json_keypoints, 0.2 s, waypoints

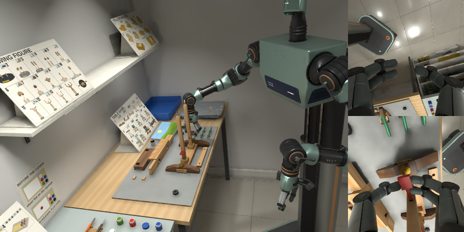R 383 -543 102, 7 4 -100, -67 74 -2, 15, tips 0 -17 129, 12 15 131, -12 14 131. L 306 279 178, 7 -4 -100, 83 55 3, 32, tips 0 25 130, 12 -24 131, -12 -24 131. Base. Camera 843 981 992, -21 -88 -42, -94 30 -15
{"right": {"points": [375.4, -547.1, 221.2, 395.0, -555.6, 101.8, 371.6, -529.8, 101.3], "thumb": [0.0, -17.4, 129.3], "index": [11.5, 15.2, 130.6], "middle": [-11.5, 13.8, 130.6]}, "left": {"points": [297.9, 284.4, 298.1, 327.2, 293.7, 179.3, 284.2, 265.1, 177.7], "thumb": [0.0, 25.0, 129.6], "index": [11.5, -23.9, 131.0], "middle": [-11.5, -23.7, 130.9]}, "base": [0.0, 0.0, 0.000]}

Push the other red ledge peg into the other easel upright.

{"right": {"points": [376.7, -545.5, 221.0, 391.5, -548.6, 101.5, 378.1, -533.8, 101.2], "thumb": [0.0, -11.8, 126.7], "index": [11.5, 9.3, 128.3], "middle": [-11.5, 10.0, 129.1]}, "left": {"points": [297.7, 284.4, 298.1, 327.2, 293.5, 179.3, 284.2, 264.8, 177.7], "thumb": [0.0, 24.7, 130.2], "index": [11.5, -24.0, 130.9], "middle": [-11.5, -24.0, 130.8]}, "base": [0.3, 0.4, 0.000]}
